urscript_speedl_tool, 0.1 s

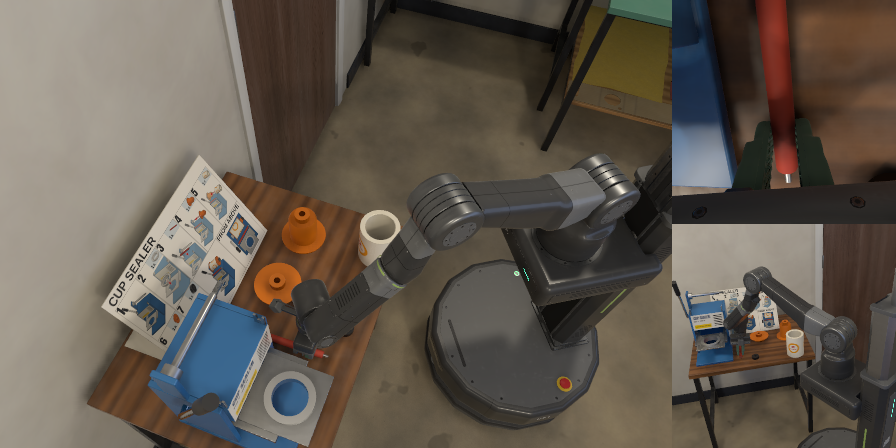R -50 1279 456, -4 99 -11, 32 12 94, 17. Base. Camera 1296, 1 84 54, 100 -1 0

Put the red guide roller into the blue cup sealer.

speedl(in_tool([0.003, -0.013, -0.078, 0.00, 0.00, 0.00]), a=5)
rq_move(255)
set_base([0.000, 0.000, 0.00])
